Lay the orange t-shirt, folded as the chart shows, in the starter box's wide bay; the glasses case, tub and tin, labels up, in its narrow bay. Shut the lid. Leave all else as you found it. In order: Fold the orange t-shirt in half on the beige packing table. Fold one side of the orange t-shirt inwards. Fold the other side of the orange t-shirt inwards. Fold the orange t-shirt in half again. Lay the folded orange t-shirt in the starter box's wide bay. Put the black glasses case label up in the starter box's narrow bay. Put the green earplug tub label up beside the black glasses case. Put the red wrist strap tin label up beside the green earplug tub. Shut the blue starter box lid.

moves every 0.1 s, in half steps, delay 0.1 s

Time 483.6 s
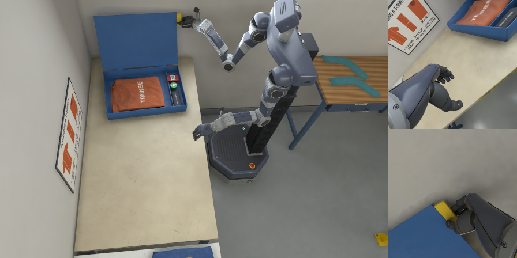C558 R504832662411542517527520594010t515532624i521558626m504558626r488560622l472556609e590864609 L547888481500600500600500494063t515492625i521414626m504415626r487414622l472412609e634871508

Rt501512497i499494498m500497499r500499500
Rt501511497r500498499
Ri499493498m500496499
Ri500493498
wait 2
R503496494502500500500
R504494488504498501500
R506492483506496503500
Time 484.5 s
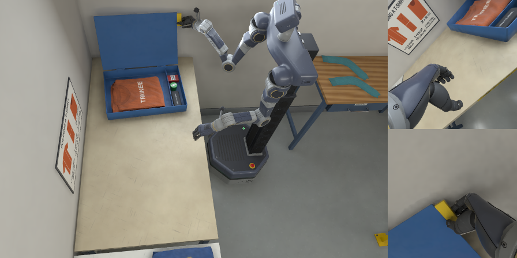C558 R504831661411542517527519594008t515534624i521557625m504557626r487560622l473554609e591864609 L547888481500600500600500494063t515492625i521414626m504415626r487414622l472412609e634871508

R507492479506496503500
R508490473508496503500
R508490469511494506500
R511490463513492506500
R512488457513490506500
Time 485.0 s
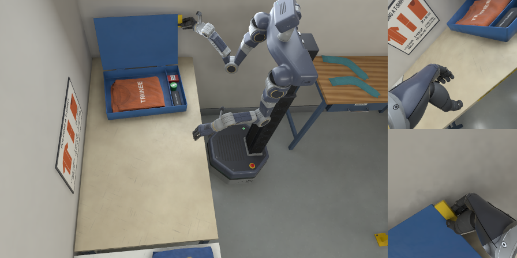C558 R505829655408537515521513597008t515534624i521557625m504557625r487559621l473554609e596866608 L547888481500600500600500494063t515492625i521414626m504415626r487414622l472412609e634871508

R512488455513490506500t501511497m500496498r500499500l500499500
R512490455514492504500
R512492455514492504500
R512494455515490506500
R512496455515490506500
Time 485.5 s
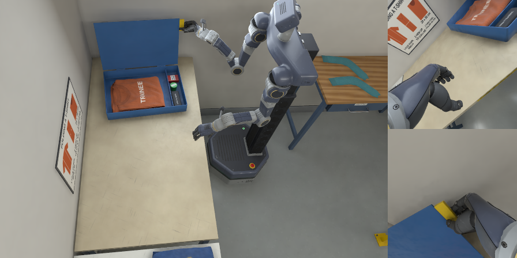C558 R508827642406531511512500599007t515534624i521556625m504557625r487559621l473553609e604869607 L547888480500600500600500494063t515492625i521414626m504415626r487414622l472412609e634871508

R512496455514490504500
R512498457514490502500
R512500455516490502500
R512502455516490504500
R512502455514490504500
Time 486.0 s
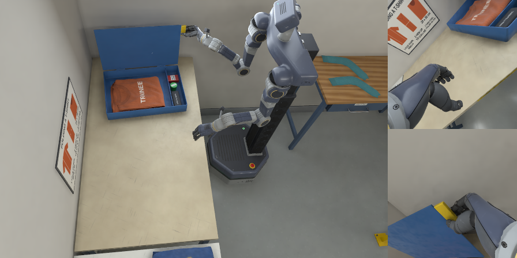C558 R511826630404527507503486599007t515534624i521556625m504556625r487558621l473553609e614870608 L547888480500600500600500494063t515492625i521414626m504415626r487414622l472412609e634871508

R512504457514490502500
R512506457516490502500
R512508457516490502500
R512510457516490502500
R512510457516492502500
